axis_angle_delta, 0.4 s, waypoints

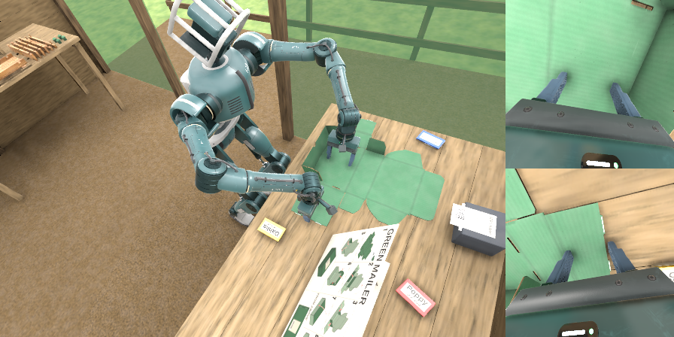R 530 -242 815, 1 8 -100, -2 -100 -8, 64. L 535 21 816, 0 -16 -99, -100 0 0, 80. Base. Camera 707 -668 1744, -41 43 -80, 84 51 -16

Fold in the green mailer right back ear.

right position: 0.1 1.0 0.0; rotation: 0.81 0.13 0.58 0.9
left position: -0.2 -0.1 -1.6; rotation: -0.23 0.97 -0.13 0.9; gripper: 8.0
base: 0.0 0.0 0.0
